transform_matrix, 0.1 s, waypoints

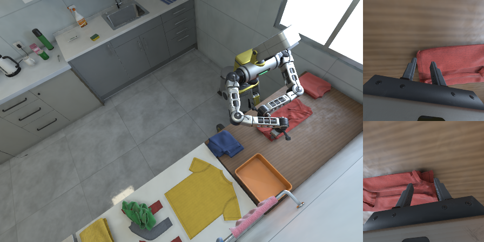R 481 -100 77, -2 12 -99, 13 -98 -12, 53. L 349 -130 67, 4 13 -99, 12 98 13, 35. Base. Camera 761 -827 1345, -51 11 -86, 43 89 -14
right matrix: 0.991 0.135 -0.015 0.481 0.135 -0.984 0.117 -0.100 0.001 -0.118 -0.993 0.077; gripper: 0.053
left matrix: -0.992 0.118 0.036 0.349 0.122 0.984 0.127 -0.130 -0.020 0.130 -0.991 0.067; gripper: 0.035
base: 0.000 0.000 0.000

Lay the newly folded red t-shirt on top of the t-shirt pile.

right matrix: 0.991 0.134 -0.015 0.481 0.135 -0.984 0.117 -0.101 0.001 -0.118 -0.993 0.076
left matrix: -0.993 0.110 0.033 0.349 0.113 0.985 0.129 -0.129 -0.018 0.132 -0.991 0.067
